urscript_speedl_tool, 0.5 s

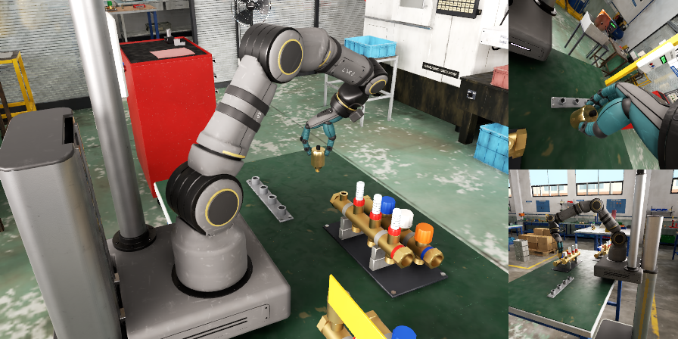R 142 436 933, 1 100 0, -93 1 38, 27, tips 13 18 104, 21 58 105, 6 59 105. Base. Camera 620, -2 46 89, 100 4 0

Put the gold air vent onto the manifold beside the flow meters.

speedl(in_tool([0.098, -0.101, 0.008, 0.00, 0.00, -0.56]), a=5)
rq_move(214)
set_thumb([0.000, 0.000, 0.000])
set_index([0.000, 0.000, 0.000])
set_middle([0.000, 0.000, 0.000])
set_base([0.000, 0.000, 0.000])
